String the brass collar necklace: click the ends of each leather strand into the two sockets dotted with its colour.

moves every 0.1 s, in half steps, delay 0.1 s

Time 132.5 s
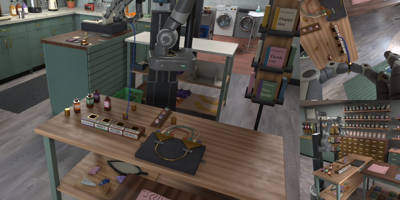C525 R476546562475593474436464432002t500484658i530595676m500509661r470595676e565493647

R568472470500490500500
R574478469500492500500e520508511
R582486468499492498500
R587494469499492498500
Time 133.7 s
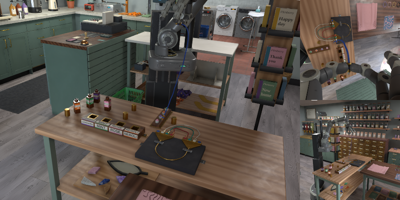C525 R533542541480593470449464422002t500484658i530595676m500509661r470595676e583502650

R598512466499492498500
R600512465499494498500
R600510465499494498500
R598510466499494498500
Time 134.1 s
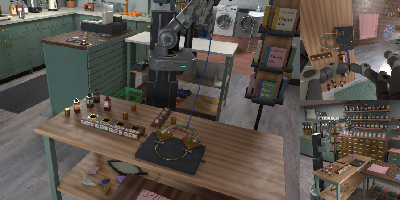C525 R558545533481593470453464419002t500484658i530595676m500509661r470595676e589506648

R574508475498494499500
R534504488
R506500498
hold
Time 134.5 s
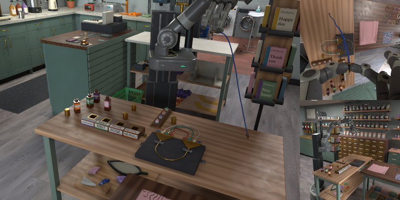C525 R572546528482593469456464418002t500484658i530595676m500509661r470595676e592510644

hold
R542504486500498500500
R582510473500494500500e523528471
R596516466500492500500
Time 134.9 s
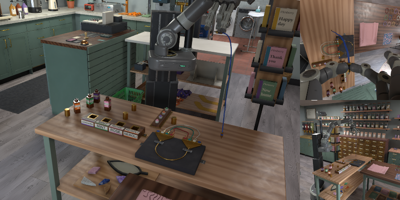C525 R577547527483593468456464417002t500484658i530595676m500509661r470595676e593510643

R589520469500492500500
R574520475499490498500
R562522478499488498500
R553528483498486499500
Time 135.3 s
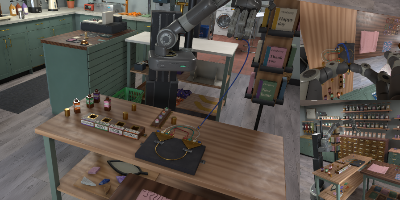C525 R596551520485594468462465414002t500484658i530595676m500509661r470595676e597517637

R544534486498486499500
R531538493499484498500
R517542495500482500500e511508509
R504550501500480500500e511504518
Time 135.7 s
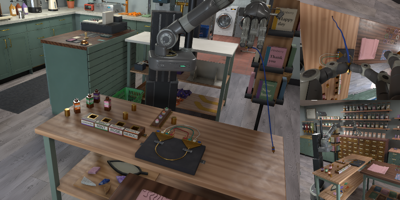C525 R605559518489593466472464411002t500484658i530595676m500509661r470595676e600519636

R495554505500480500500
R482556509499478498500
R470560513499476498500
R459566518500474500500
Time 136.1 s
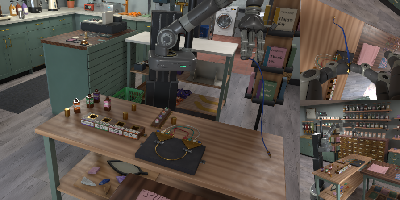C525 R603572519495593465487464407002t500484658i530595676m500509661r470595676e601519640

R450570521500472500500e482474526
R442574523500472500500
R437576526500472500500
R433576527500470500500
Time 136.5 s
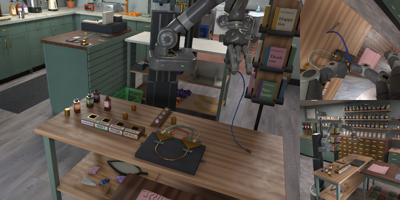C525 R592588523503593465507464407002t500484658i530595676m500509661r470595676e596513645

R431578528500470500500
R430578526500470500500e447466482
R430576526500470500500
R431576528500472500500
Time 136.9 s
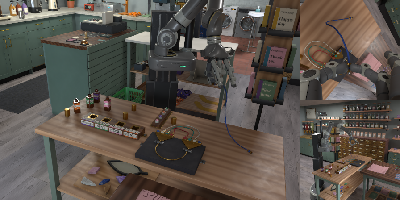C525 R577605529511593466529464411002t500484658i530595676m500509661r470595676e585504644

R431576528500472500500
R430576526500470500500e446486449
R434576525500470500500
R434574525500472500500
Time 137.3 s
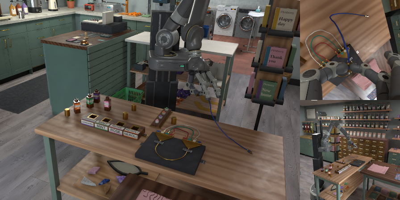C525 R562622535519593469548464420002t500484658i530595676m500509661r470595676e571499634

R432572525500472500500
R434572525500472500500
R436574524501472502500e473528427
R438570524501472502500e477534426
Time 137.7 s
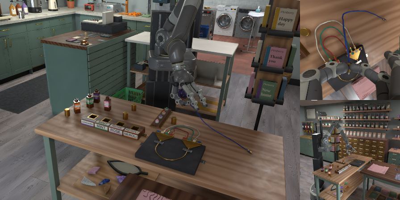C525 R549637540524593473562464430002t500484658i530595676m500509661r470595676e562501620

R440566521500474500500
R445560520500478500500
R451554518500480500500
R459546516500482500500
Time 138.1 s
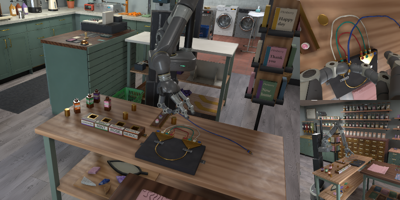C525 R535653545529593479575464445002t500484658i530595676m500509661r470595676e556508604

R461542515500484500500
R464536512500486500500
R470532511500486500500
R476528509501488502500
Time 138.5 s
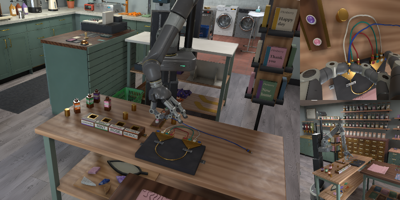C525 R527662548532593482581464455002t500484658i530595676m500509661r470595676e549514594

R479524508501492502500e492522479
R483520507500494500500
R487516504500494500500
R491516498
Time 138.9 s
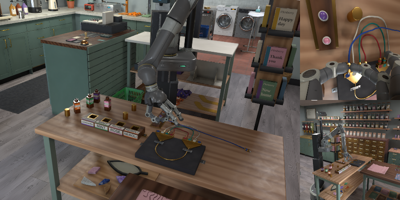C525 R523667550532593485584464460002t500484658i530595676m500509661r470595676e545519589

R498520492500498500500t500516490m500473479
R503526489
R506530484
R504524486
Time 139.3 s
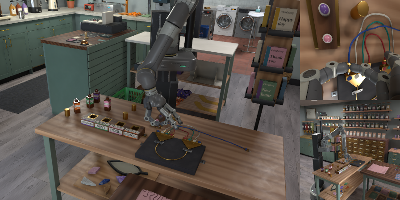C525 R523672548533593485585464462002t500484658i530595676m500509661r470595676e544523586

R502516491
R501506496
hold
hold
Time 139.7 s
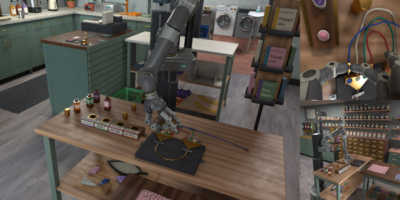C525 R523675546533593485585464461002t500484658i530595676m500509661r470595676e544526583

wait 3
R499500496
R498502492
R498502492500498500500
R496500493
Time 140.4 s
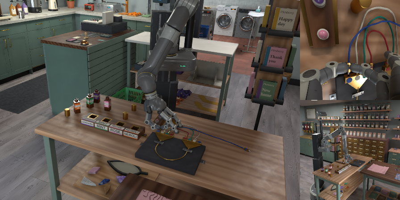C525 R523676545533593485585464461002t500484658i530595676m500509661r470595676e544527583

R495498491
R495498491
R497500490
R495500489
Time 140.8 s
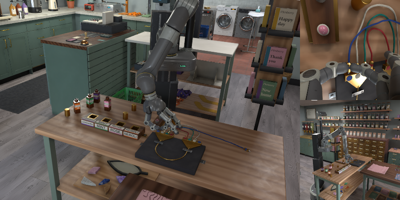C525 R522675544533593486585464462002t500484658i530595676m500509661r470595676e544527582

R495500489
R494502487
R494500487
R494500485
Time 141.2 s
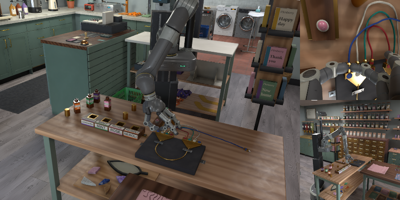C525 R522675542533593486585464462002t500484658i530595676m500509661r470595676e543528582

R493500481e507508496
R492500479t500516489m500474480e509508495
R499500498e494496502
hold
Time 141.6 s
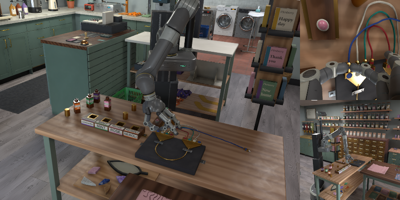C525 R521675542533593486586464462002t500484658i530595676m500509661r470595676e544529582

hold
hold
hold
hold
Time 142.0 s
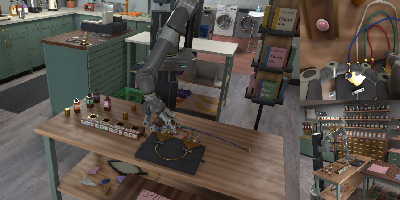C525 R521675542533593486585464462002t500484658i530595676m500509661r470595676e543528582

R501500502
R501500504
hold
R501500502
